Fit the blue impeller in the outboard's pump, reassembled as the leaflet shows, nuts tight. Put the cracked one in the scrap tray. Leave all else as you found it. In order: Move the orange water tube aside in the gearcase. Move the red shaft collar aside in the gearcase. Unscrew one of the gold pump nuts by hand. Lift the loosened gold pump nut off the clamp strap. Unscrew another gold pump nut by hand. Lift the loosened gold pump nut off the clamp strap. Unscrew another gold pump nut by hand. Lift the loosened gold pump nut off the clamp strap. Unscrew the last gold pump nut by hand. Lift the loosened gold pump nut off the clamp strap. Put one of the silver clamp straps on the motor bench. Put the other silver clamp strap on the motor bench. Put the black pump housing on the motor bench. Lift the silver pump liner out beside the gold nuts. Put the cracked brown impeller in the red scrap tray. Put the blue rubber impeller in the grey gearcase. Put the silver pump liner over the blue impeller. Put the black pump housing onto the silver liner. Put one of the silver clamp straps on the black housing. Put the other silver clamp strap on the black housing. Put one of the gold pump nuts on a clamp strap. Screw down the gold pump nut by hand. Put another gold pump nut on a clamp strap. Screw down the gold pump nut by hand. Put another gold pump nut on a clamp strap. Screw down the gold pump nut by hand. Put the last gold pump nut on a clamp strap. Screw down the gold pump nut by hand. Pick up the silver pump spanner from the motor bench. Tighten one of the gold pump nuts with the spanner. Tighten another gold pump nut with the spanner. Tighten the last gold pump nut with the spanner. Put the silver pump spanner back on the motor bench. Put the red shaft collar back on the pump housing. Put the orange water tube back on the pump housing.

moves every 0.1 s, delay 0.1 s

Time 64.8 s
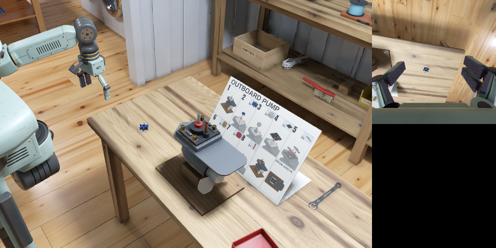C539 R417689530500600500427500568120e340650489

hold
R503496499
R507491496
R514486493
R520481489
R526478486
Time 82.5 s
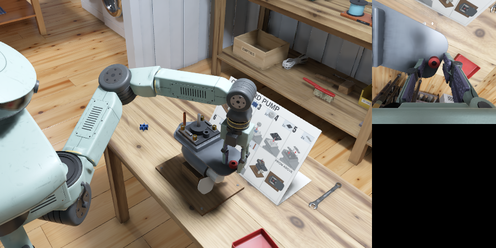C539 R538697447500600500587500450042e452645473

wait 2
R500490500
R500480502
R500472507
R500469515500500500477
R498469530
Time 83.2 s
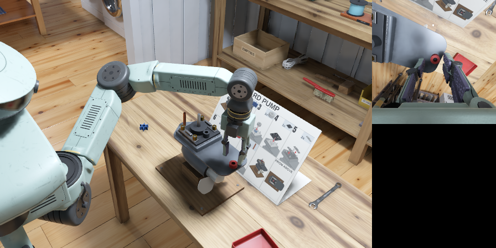C539 R538688450500600500587500450042e451642472

R494473543
R488480552
R482487555
R475494554
R469500551
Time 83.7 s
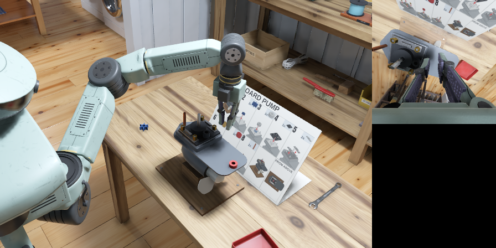C539 R531676475500600499587499450019e445639472

R467506544
R469511534
R477516521
R486519512
R493518505
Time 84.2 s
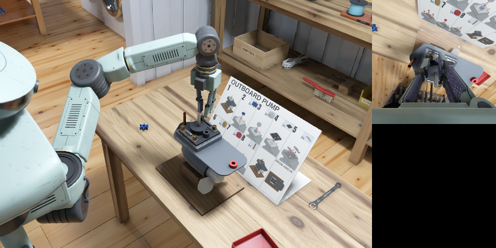C539 R517680493500600499587499450019e431643476

R498515501
R500508500
hold
R500500500
hold
R500500500500499500490
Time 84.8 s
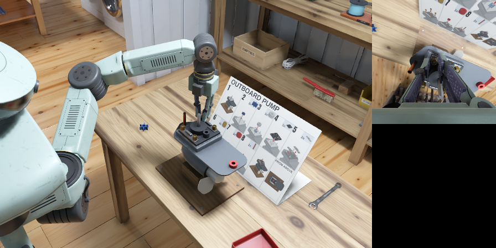C539 R515687494500600500587500450019e428645478

R500500500500497500500
R500500500500491500500
R500500500500472500500
R501500500500452500500
R501500500500444500500
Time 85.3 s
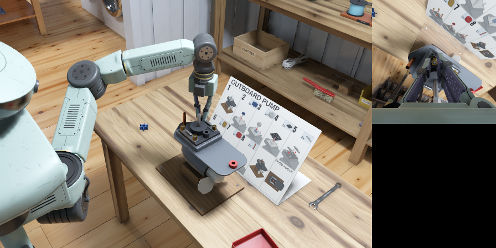C539 R515687494500600500598500478013e428644477

R501500500500442500495e499489495
R500499500500442500500e500498499
R500499500500441500500e501500500
R501499500500441500500
R501499500500446500510
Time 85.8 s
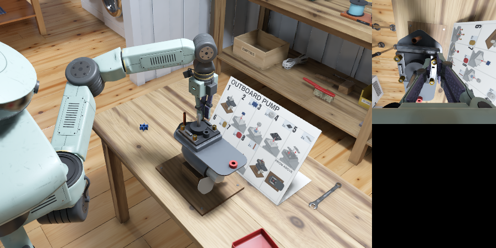C539 R515687494500600499564500576012e428640475

R501499500500469500507
R500499500500497500500
R500501500500526501500
R500501500501548500500
R500500500500556500500
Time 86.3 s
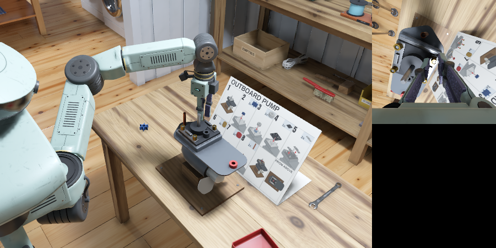C539 R515687494500600500555500583019e428638474

R499500501500558500500
R500500500500559500500
R500501500500558500500
R500500500500557500500
R500500500500553500489
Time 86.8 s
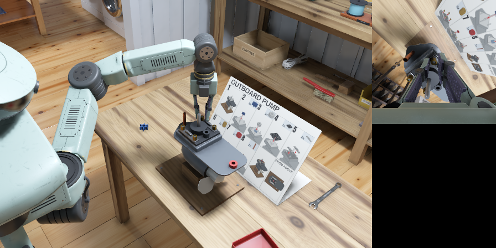C539 R515687494500600500599500488019e428645477

R500501500500530500500e501509503
R500500500500502500500
R501500500500474500500
R501500500500452500500
R501500500501443500495
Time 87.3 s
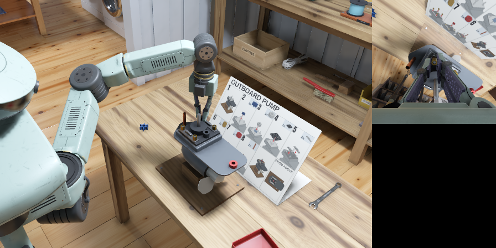C539 R515687494500600499598500478012e429648478

R501500500501442500504
R501500500500441500500
R501500500500441500500e499489495
R501500500500441500500
R501500500500445500500
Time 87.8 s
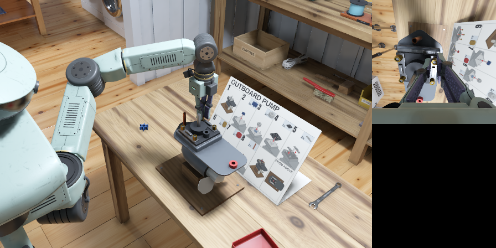C539 R515687494500600500565501576012e428641476

R501500501500465500500
R501500501501487500500
hold
hold
R500500500500500500500
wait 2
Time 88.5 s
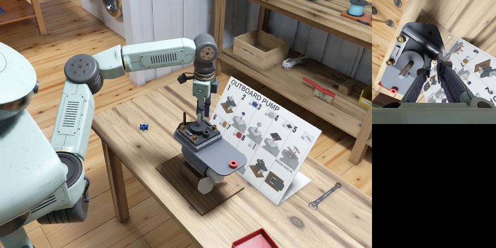C539 R515687494500600500528500596012e428637474

hold
R500500501500503500510
R500500501500510500507
R500500501500529499500
R500500500500547499500
R500500500500556500500
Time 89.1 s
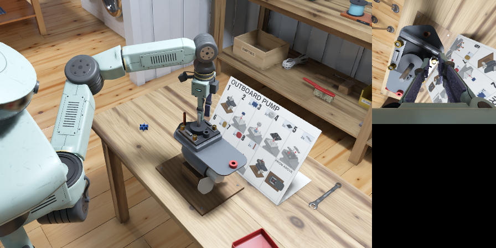C539 R515687494500600500547500588019e428639474

R500500500500558501500
R500500501500557500500
R500500500500558500500
R500501500500557500500
R500500500500554500489
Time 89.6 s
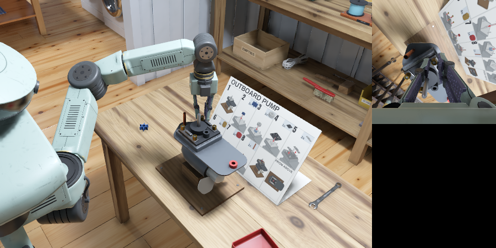C539 R515687494500600500600500501019e428645477

R500500500500531500500
R500500500500503500500
R500500500500474500500
R500500500500452500500e499494498
R500500500500444500495
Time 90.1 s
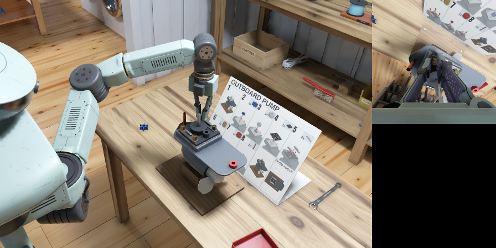C539 R515687494500600500595500469012e429647478

R500500500500442500500
R500500500500442500504
R501500500500441500500
R501500500500441501500
R501500501500446501510
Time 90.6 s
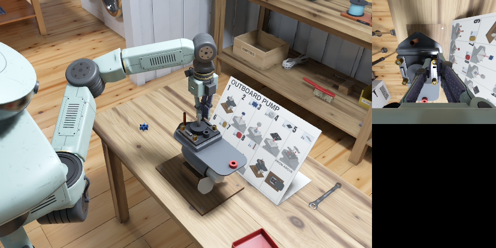C539 R515687494500600499572500569012e427641476

R501500501501469500507
R500499500501497500500
R499500500500527500500
R500501500500548500500
R500501500500556500500
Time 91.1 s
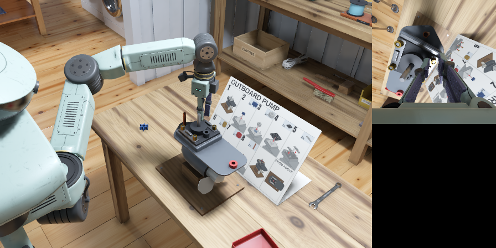C539 R515686494500600500547500588019e428638474

R500500500500558500500
R500500500500559500500
R500500500500557500500
R500500500500557500500e503515506
R500500500500554500489
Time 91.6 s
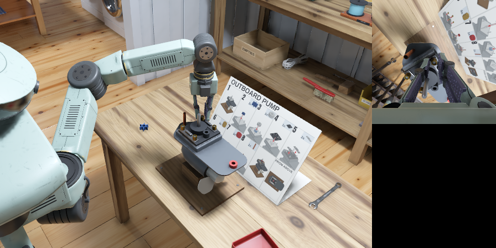C539 R515687494500600500599500511019e428645477

R500501500500531500500
R500500500500503500500
R500500500500474500500
R500500500500452500500
R500500500500443500500
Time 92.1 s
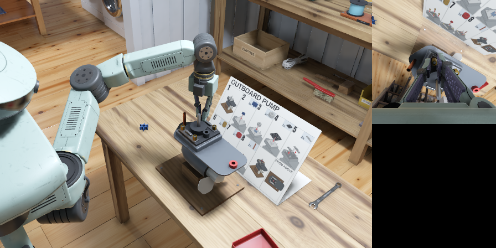C539 R515687494500600500595500468012e429648479

R500499500500441500495
R500500500500441500500
R501500500500441501500
R501500500500442501500
R501500500500446500500e500489494
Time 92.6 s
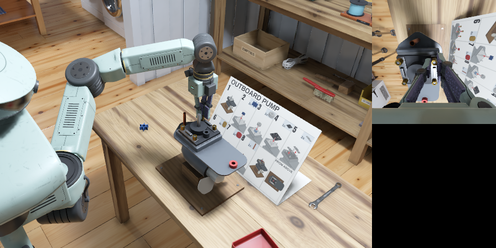C539 R515687494500600500580500561012e428641476

R501500501501467500500
R501500501501488500500
hold
hold
R500500500500500500504
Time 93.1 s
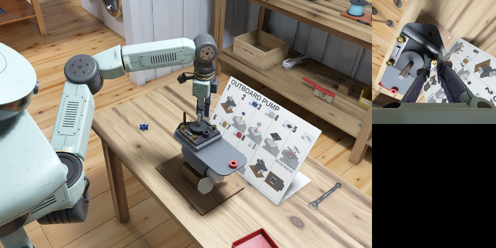C539 R515687494500600500528500596012e428637474

hold
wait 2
R500500501500503500510
R501500501500510500507
R501500500500529499500
R500500500500548499500
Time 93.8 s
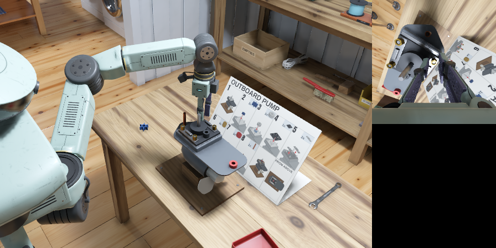C539 R515687494500600500534500594022e428638474

R499500500500557500500
R500500500500557501500
R501500500500558500500
R500500500500558500500
R499500501500558500500
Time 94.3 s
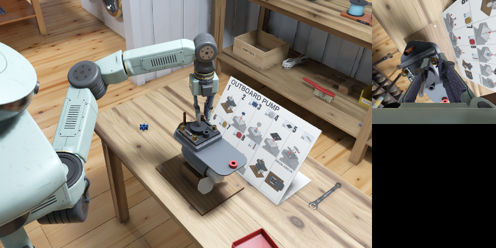C539 R515687494500600500599500512019e428644477

R500500501500555500489
R500501500500530500500
R500500500500503500500
R500500500500474500500
R500500500500452500500
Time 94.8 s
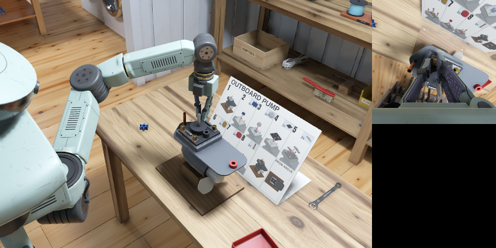C539 R515687494500600500590500456013e429648478

R500500500500443500500e498491497
R500500500500442500495
R501500500501442500504
R501500500501442500500
R501500500500442500500
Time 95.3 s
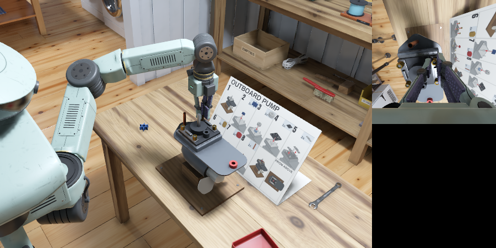C539 R515687494500600500579500562012e428643476

R501500501500448500510
R501500501500469500507
R500499500500496500500
R499500500500526500500
R500500500500548500500
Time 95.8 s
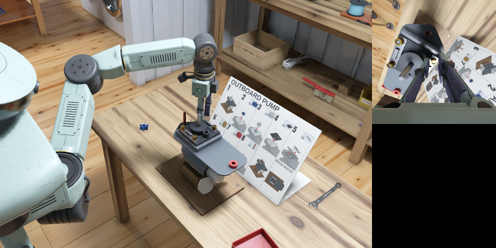C539 R515686494500600500534500594019e428637474

R500500500500556500500
R500500500500557500500
R500500500500559500500e502517507
R500501500500559500500
R500501500500558500500
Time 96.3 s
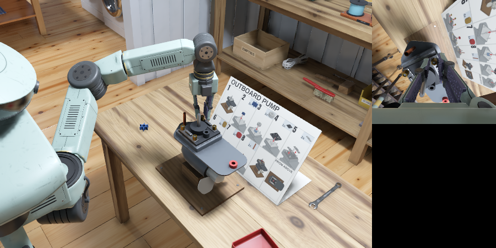C539 R515686494500600500599500511019e428645477

R500500500501554500489
R500500500500531500500
R500500500500503500500
R500500500500473500500
R500500500500452500500
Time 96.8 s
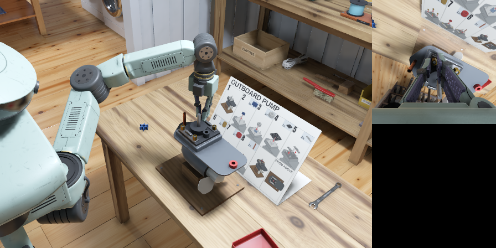C539 R515687494500600500592500460012e429649479

R500500500500443500500
R500500500500443500495
R500500500500441500500
R501500500500442500500
R501500500500443501504e500489494
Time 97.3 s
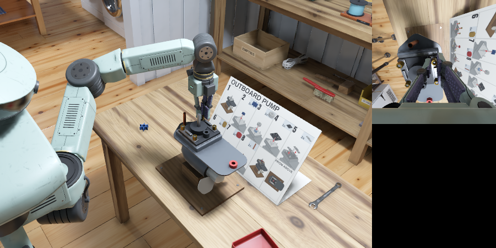C539 R515687494500600500585500552012e428642476

R501500500500446501500
R501500501500467500500
R500500501500488500500
hold
hold
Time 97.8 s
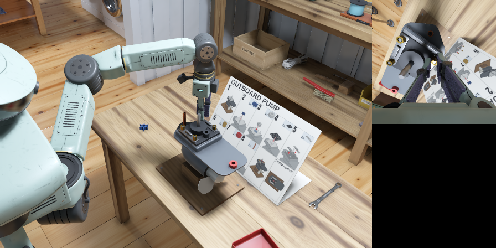C539 R515687494500600499528501596012e428637474

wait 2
R500500501501503500510
R500500501501510500507
R500500501500529499500
R500500500500548499500
R500500500500557500500
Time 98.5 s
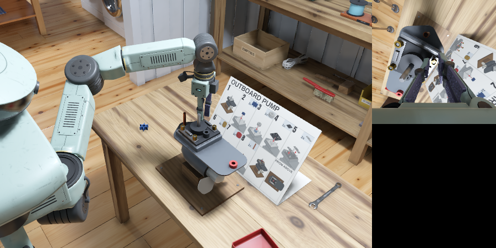C539 R515687494500600500547500588019e428639475

R500500500500558501500
R501500500500558500500
R500500500500558500500
R499501500500557500500
R500501500500553500489
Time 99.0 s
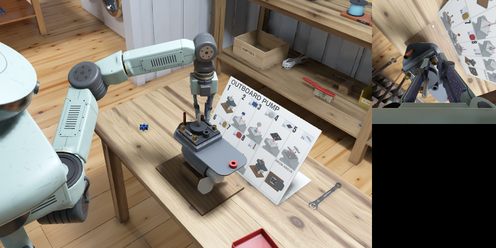C539 R515686494500600500600500499019e429646477

R500500500500530500500
R500500500500503500500
R500500500500474500500e499498499
R500500500500452500500
R500500500500444500500
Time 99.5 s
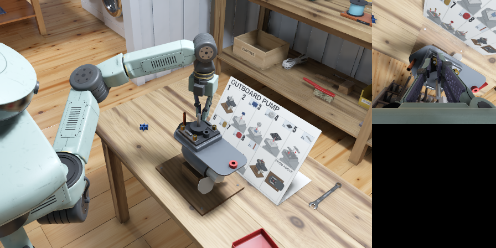C539 R515687494500600500592500461012e429648478

R500500500500442500495
R501500500500441500504
R501500500500442500500
R501500500500442501500
R501500501500447501510e501489495
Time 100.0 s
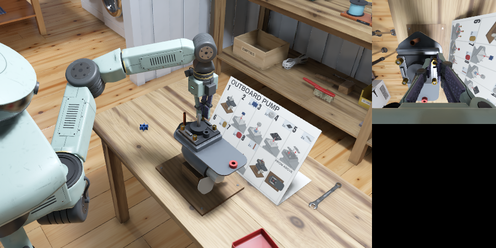C539 R515686494500600499572500569012e428641475

R501500501501468500507
R500500500501497500500
R499500500500527500500
R500500500500548500500
R500500500500557500500
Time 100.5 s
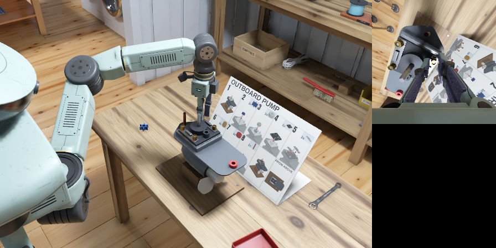C539 R515687494500600500547500588019e428639475

R500500499500558500500
R500500500500558500500
R500500501500558500500
R500501500500558500500
R500501500500554500489
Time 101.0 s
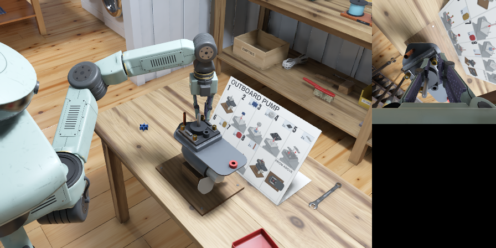C539 R515686494500600500600500500019e428646478

R500500500500531500500
R500500501500503500500
R500500500500473500500
R500500500500453500500e499493498
R500500500500444500495
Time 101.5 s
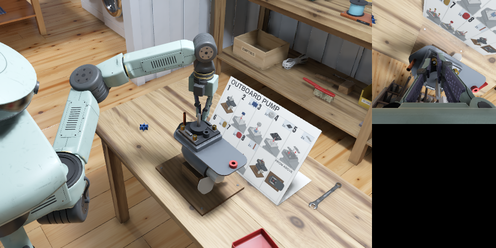C539 R515687494500600500592500461012e429648478

R500500500500442500500
R500500500500443500500
R500500500500441501504
R501500500500442501500
R501500500500445500500
